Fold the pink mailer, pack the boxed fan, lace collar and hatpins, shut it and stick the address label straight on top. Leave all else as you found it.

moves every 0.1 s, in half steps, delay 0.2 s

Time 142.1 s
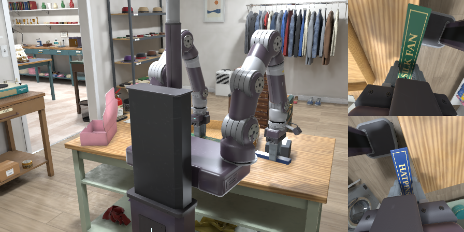C517 R601647564499600500561500579033e578528542 L528649624500600500439500420038e505529602

R498498499 B474559512
B472563513
B471565514
B471566514
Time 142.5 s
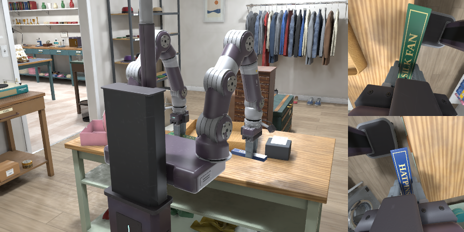C517 R577647572499600500558500581033e555528550 L503649630500600500442500419038e480529607

B471566513
B472565513
B473563513
B474559512
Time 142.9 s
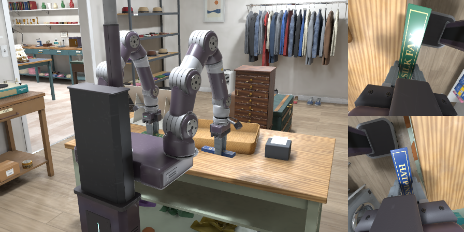C517 R546647582500600500555500583033e525528559 L469649636500600500445500416038e448529613

B476555511
B478549510
B481544509
B484536507
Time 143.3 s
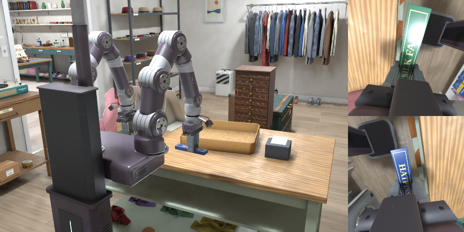C517 R517647590500600500552500585033e498528566 L439649642501600500448500415038e419529617

B488528506
B491520504
B495511502
B499505500
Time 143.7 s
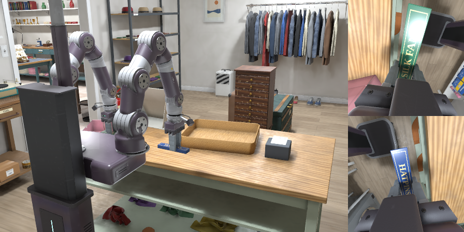C517 R499647594500600500550500586033e481528569 L419649644501600500450500413038e400529619

B500507500
B499514499
B499523498
B498532497
